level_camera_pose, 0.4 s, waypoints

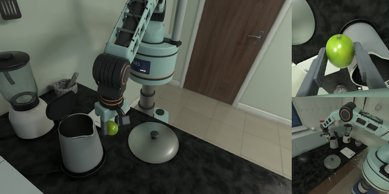R -84 436 387, -7 100 5, -67 -1 -74, 42. Camera 662, 5 60 80, 100 -8 0
R479609347493600505433499426042

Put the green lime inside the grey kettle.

R455598351489599507448500415029
